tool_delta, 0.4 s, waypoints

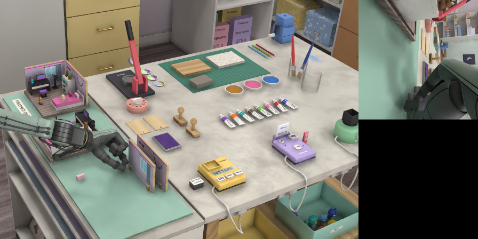R -126 1147 1556, 70 70 -14, 24 -5 97, 5, tips 19 39 148, 21 74 151, 8 53 81, -13 50 71. Camera 1951, 3 53 85, 100 -5 0

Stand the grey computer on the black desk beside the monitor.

R500495491497500498495t501505499i500494498m500500500r500500500
